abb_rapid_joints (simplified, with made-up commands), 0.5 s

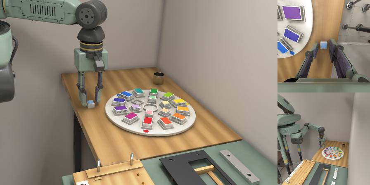R joints -102 102 76 137 72 91 51, 494 164 32, 0 0 -100, -100 -5 0, 32. Torso joints 565. Camera 291 -616 438, 38 82 -43, 92 -38 8
MoveAbsJ [-102.3,101.6,76.4,137.2,72.1,90.6,50.9], v10, fine, tool0;
g_MoveTo 32.5;
Set_torso [565.2];

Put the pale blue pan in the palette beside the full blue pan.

MoveAbsJ [-102.3,101.2,77.3,137.5,73.0,90.1,50.6], v20, fine, tool0;
g_MoveTo 15.5;
